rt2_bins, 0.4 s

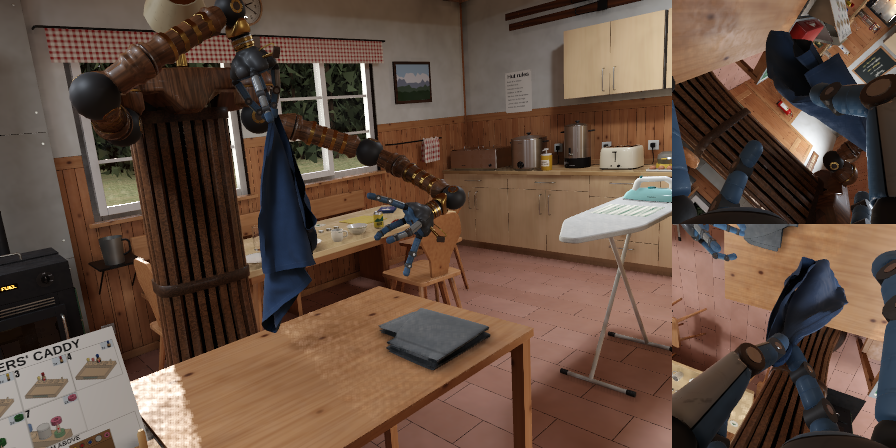R 521 79 1539, 0 29 -96, -50 -83 -25, 0, tips 0 -6 181, 116 0 177, 0 12 183, -116 0 177. L 579 409 1110, -24 -91 -34, 96 -28 8, 79, tips 0 49 179, 143 0 160, 0 -50 179, -146 0 157. Base. Camera 1796 -564 1481, -82 53 -20, 56 82 -10

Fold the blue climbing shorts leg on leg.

0 128 128 128 128 128 128 255 128 128 128 128 128 128 128 128 128 128 128 128 128 128 128 128 128 128 151 128 128 128 128 128 128 128 128 128 128 128 128 128 128 128
